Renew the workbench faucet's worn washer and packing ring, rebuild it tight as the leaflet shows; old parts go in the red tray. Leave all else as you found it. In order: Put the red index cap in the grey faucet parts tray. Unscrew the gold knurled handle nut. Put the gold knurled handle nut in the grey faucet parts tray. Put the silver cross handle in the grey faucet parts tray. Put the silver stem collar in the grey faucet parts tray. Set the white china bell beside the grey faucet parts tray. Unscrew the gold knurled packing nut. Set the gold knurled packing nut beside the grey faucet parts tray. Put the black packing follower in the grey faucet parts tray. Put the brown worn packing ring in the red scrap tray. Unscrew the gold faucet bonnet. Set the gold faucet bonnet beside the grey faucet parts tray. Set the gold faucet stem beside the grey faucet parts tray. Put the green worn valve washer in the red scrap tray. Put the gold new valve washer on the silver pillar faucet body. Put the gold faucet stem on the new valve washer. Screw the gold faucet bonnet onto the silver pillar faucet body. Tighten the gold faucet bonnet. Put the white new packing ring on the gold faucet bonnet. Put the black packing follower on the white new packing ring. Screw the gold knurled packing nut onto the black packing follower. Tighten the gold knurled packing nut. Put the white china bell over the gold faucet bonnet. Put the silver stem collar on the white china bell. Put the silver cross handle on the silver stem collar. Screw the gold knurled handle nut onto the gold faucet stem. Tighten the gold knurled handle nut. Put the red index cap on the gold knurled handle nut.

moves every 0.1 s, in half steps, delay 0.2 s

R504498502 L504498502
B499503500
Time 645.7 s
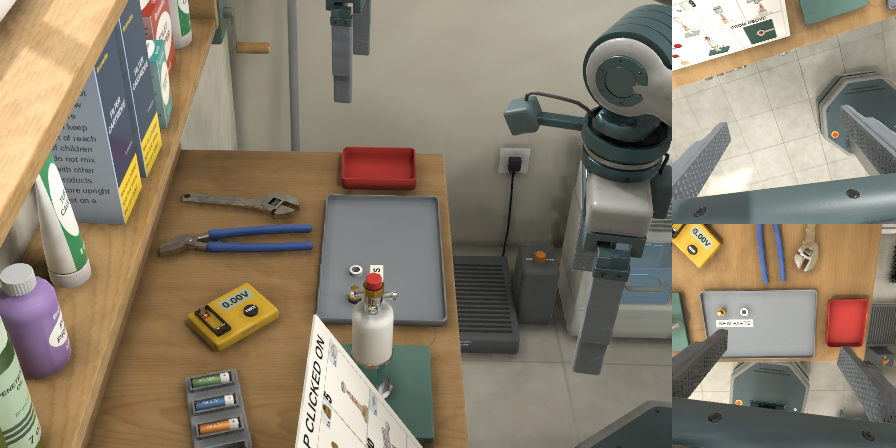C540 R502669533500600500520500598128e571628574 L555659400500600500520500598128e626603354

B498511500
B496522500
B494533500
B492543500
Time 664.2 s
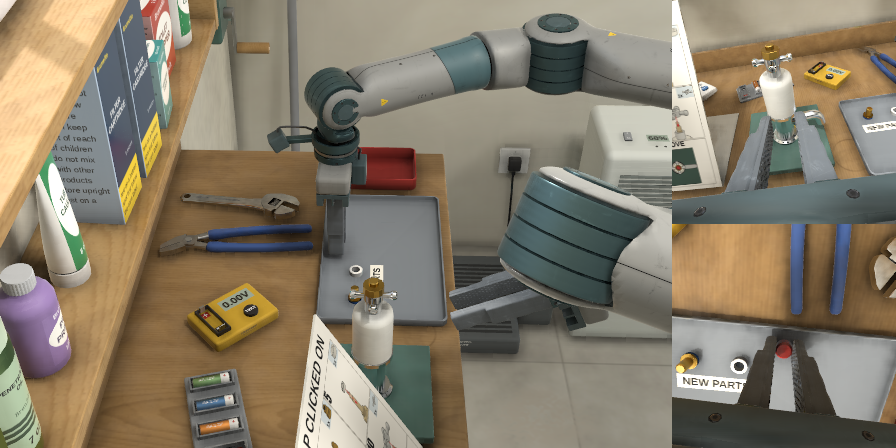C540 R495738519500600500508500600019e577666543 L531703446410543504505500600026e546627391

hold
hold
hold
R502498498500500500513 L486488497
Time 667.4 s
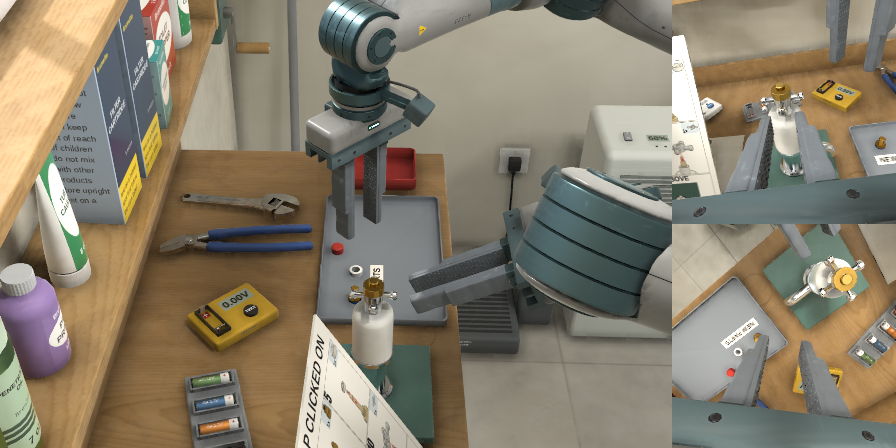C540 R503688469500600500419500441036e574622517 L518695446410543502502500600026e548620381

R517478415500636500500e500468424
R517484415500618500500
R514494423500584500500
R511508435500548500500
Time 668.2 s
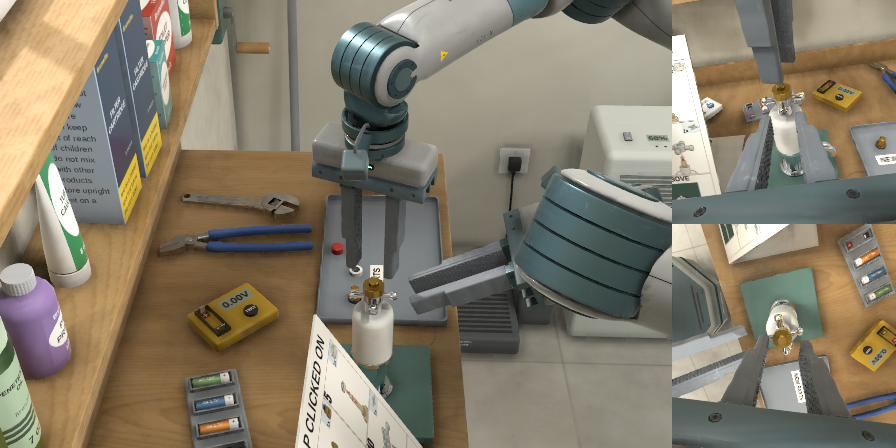C540 R506685446500600501409500541036e575614498 L518695445410543502502500600026e548620381

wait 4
R502498502
R504498504
hold
hold
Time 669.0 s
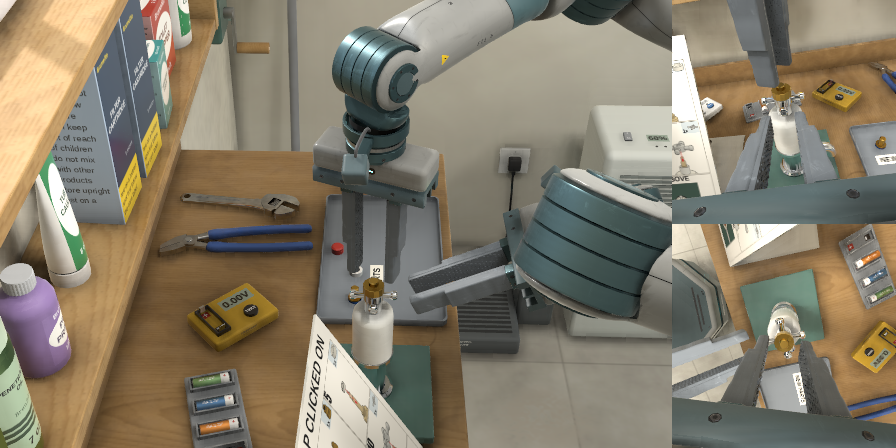C540 R506685445500600500409500541036e574614497 L518695445410543502502500600026e548620381

hold
R502498500
hold
R502500500
R502508500 L492502501
R502522500 L476510502
R502532500 L468514501
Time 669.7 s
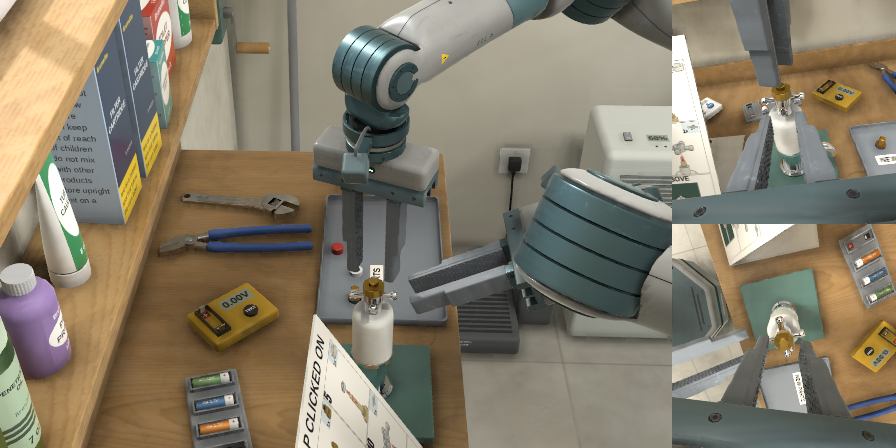C540 R506685446500600500409500541036e574614498 L518695445410543502502500600026e548620381

R502538500 L468514499
R502532500 L476510500502500502500
R504524498 L484506501
hold
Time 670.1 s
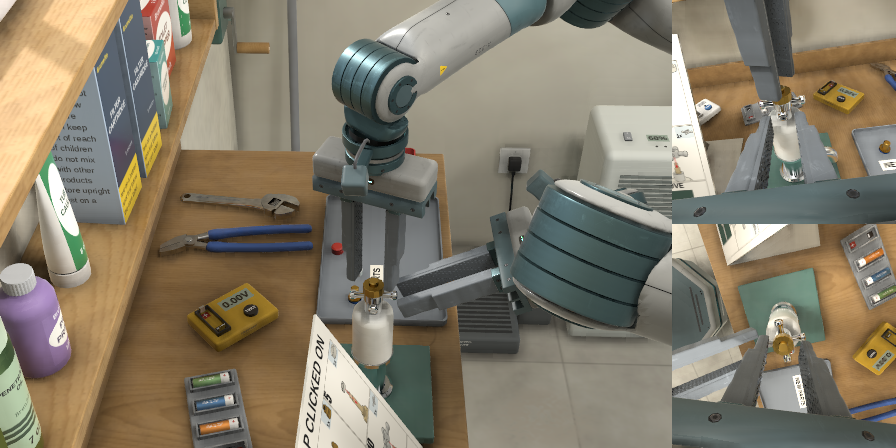C540 R506690446500600500409500541036e574616498 L514697446410543502502500600026e547622379

L498500502500500500500
hold
R502498502500502500464 L502498500500500500474
hold
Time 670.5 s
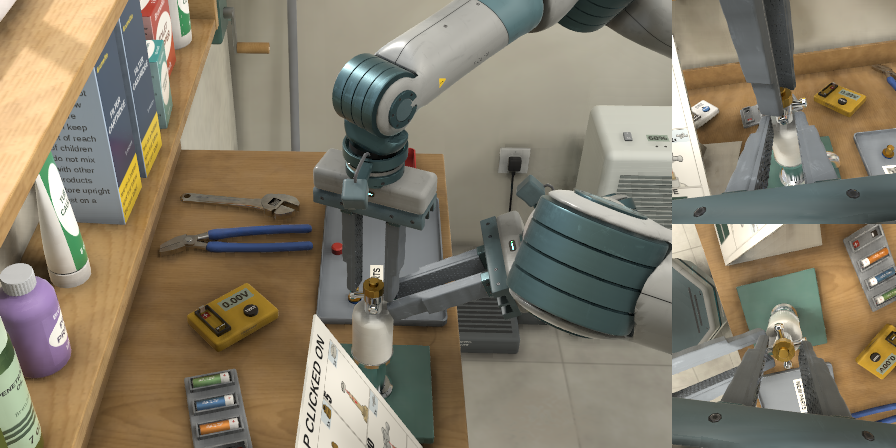C540 R506693446500600500409500541036e573617498 L512698446409542502502500600026e546623379

hold
hold
hold
hold
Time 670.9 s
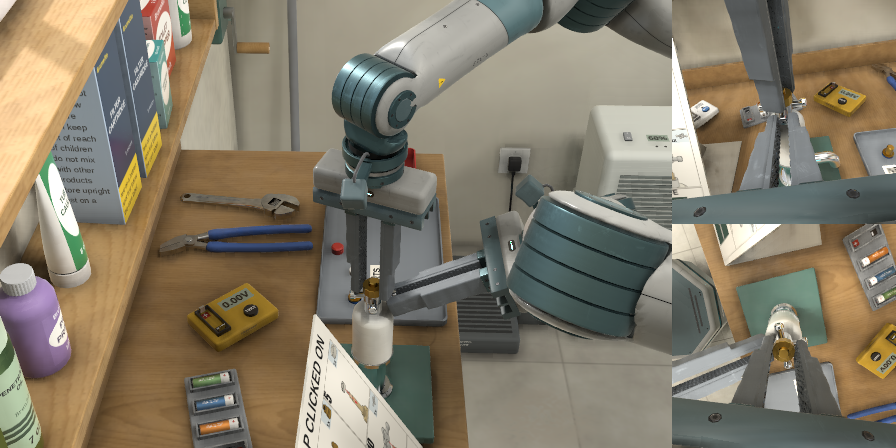C540 R506693446500600500409500542025e573617498 L512698446409542502502500600010e546623378

hold
hold
L504498500
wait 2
R504498500500454502500
R504498500500408502500
R502498500500374500500
R502498502500360500500
R502498500498356500500
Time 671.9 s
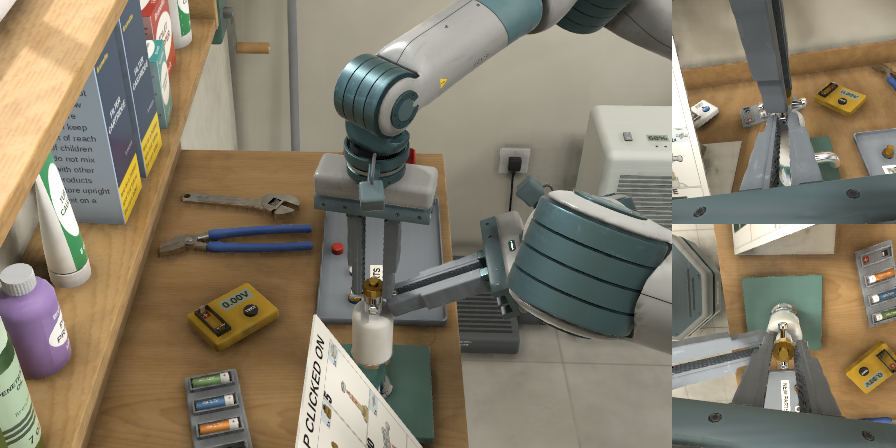C540 R506693446500600500401500515025e573618499 L512698446409542502502500600010e546623379

R502498500498354500500
R500498500500352500500
R500498500500352500500
R500498500500352502500
